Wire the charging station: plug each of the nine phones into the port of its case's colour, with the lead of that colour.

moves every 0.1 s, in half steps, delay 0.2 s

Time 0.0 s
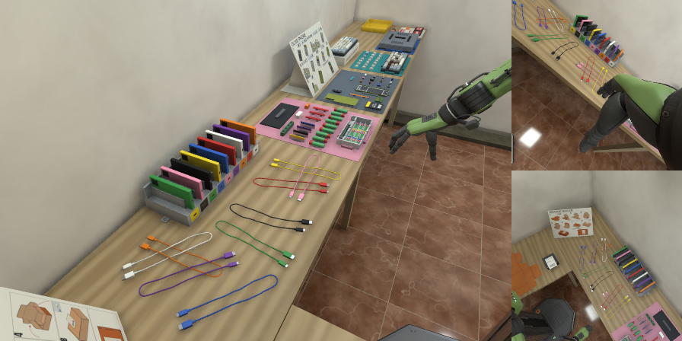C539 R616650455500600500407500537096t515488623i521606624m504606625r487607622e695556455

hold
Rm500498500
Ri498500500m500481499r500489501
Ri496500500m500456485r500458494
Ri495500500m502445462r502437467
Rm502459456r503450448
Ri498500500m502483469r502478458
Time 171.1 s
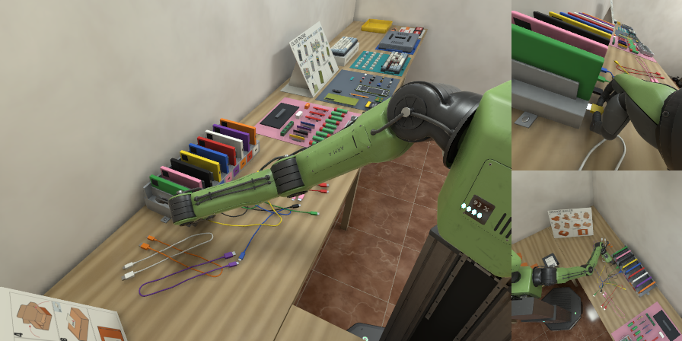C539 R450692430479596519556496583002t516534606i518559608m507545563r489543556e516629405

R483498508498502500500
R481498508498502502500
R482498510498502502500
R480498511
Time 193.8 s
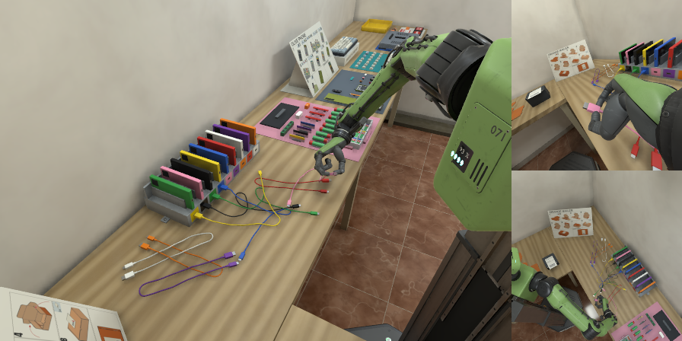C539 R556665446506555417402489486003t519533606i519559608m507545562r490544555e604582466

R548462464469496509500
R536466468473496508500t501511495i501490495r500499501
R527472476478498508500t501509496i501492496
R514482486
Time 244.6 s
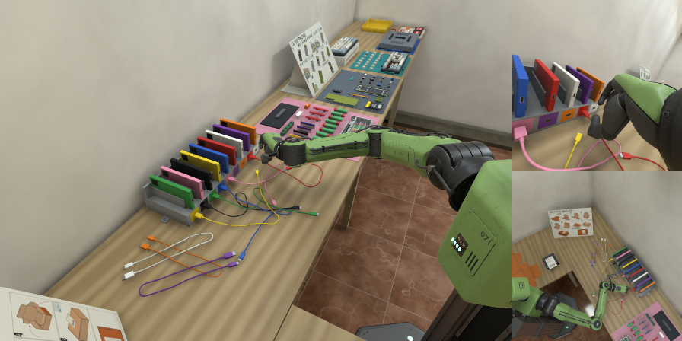C539 R499672488463584539480452585013t517527606i517567608m507543574r490541566e594644468

R511482448529460473500
R512482443529462470500
R511484438529464470500
R502492441526462472500
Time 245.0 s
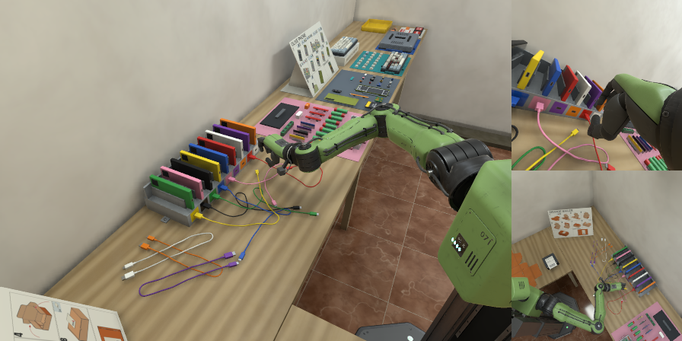C539 R502667476468581549444442559013t517527606i517567608m507543574r490541566e596627473

R487502445520458475500
R456520461504454483500e482456500
R431534477488450492500e494488500
R424538488478448495500e500502500
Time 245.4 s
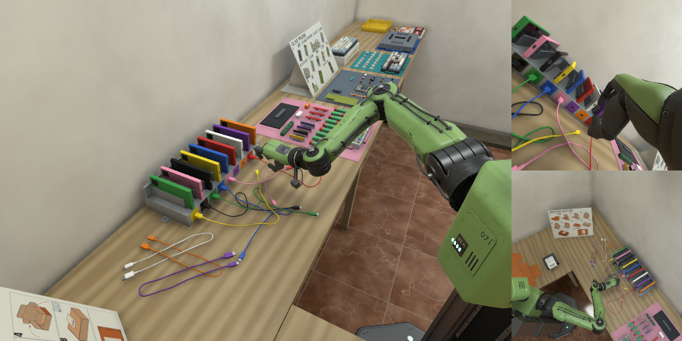C539 R499668467467580549423446535013t517527606i517567608m507543574r490541566e591614474

R434532488475448498500
R449522486475450498500
R463518487475450498500
R477512488475448495500
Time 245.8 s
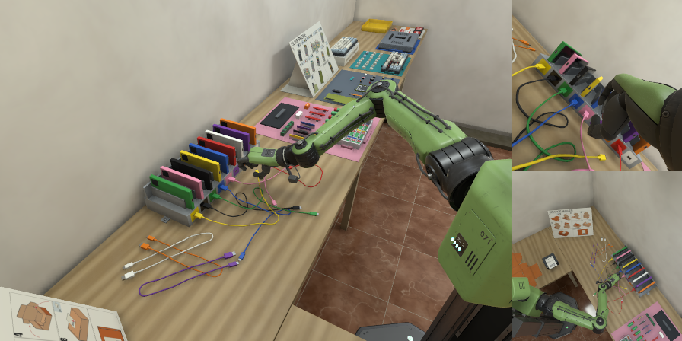C539 R485675463456587522413453512013t517527606i517567608m507543574r490541566e591613474

R491506489475448495500
R507498489475448495500
R522490489475448495500
R536482493475448492500
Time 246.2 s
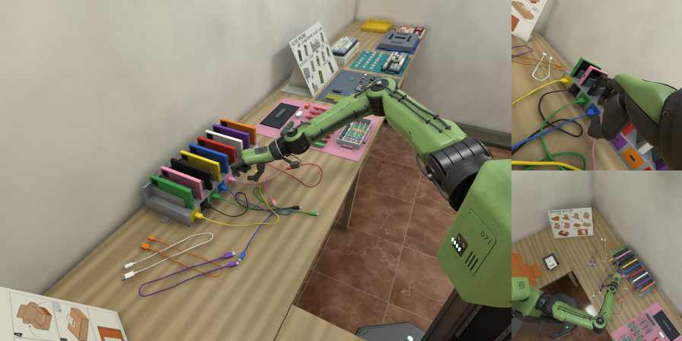C539 R483676460457590490411456488013t517527606i517567608m507543574r490541566e590612474

R550476497475448492500
R562468502477448491500
R572462502477448491500
R575460489482448489500
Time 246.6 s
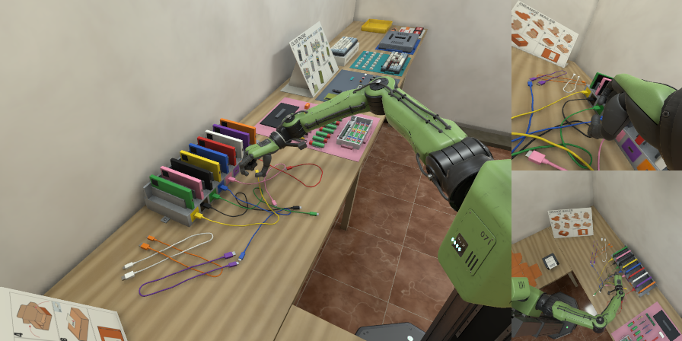C539 R495671458473587459419456460013t517527606i517567608m507543574r490541566e590611474

R569466470491448489500
R551478443507446489500
R535492423517446489500
R524502417524448488500
